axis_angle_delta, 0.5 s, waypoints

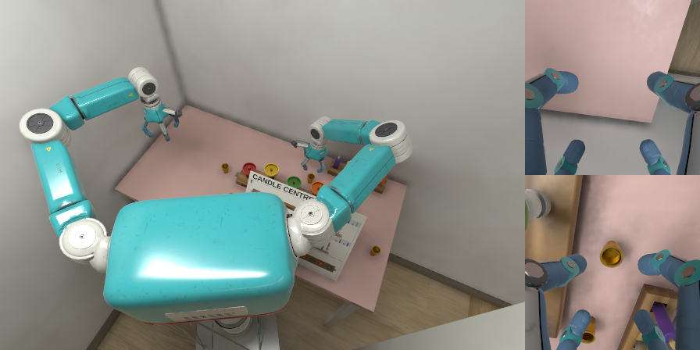R 442 -390 137, 0 1 -100, 48 -88 -1, 60, tips 0 -37 123, 37 0 123, 0 37 123, -37 0 123. L 503 169 334, 1 0 -100, -92 -39 -1, 78, tips 0 45 123, 45 0 123, 0 -45 123, -45 0 123. Base. Camera -262 -121 1177, 54 -5 -84, -9 -100 0

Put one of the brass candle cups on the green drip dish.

right position: 0.1 -0.7 -3.6; gripper: 6.1; thumb: 0.0 0.0 0.0; index: -0.1 0.0 0.0; ring: 0.0 0.0 0.0
left position: 0.0 0.0 0.0; gripper: 7.8; thumb: 0.0 0.0 0.0; index: 0.0 0.0 0.0; middle: 0.0 -0.1 0.0; ring: 0.0 0.0 0.0
base: 0.0 0.0 0.0
